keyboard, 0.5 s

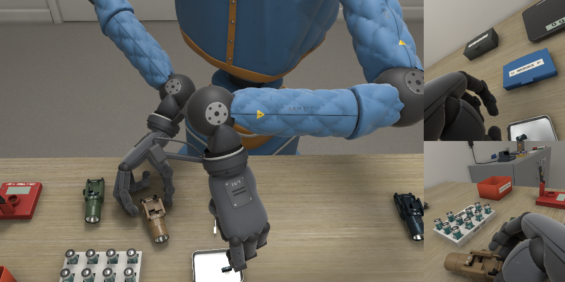R -115 624 432, 24 71 -67, -94 0 -33, 49, tips 17 14 123, 27 80 125, 6 79 125, -13 40 67. L 32 563 307, 0 100 0, -43 0 90, 5, tips 17 -31 107, 25 -62 109, 6 -44 75, -13 -40 67. Camera 1397, 0 73 69, 100 0 0

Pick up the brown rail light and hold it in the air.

R> x15 thumb 0 8 0 index 0 -9 0 middle 0 -9 0
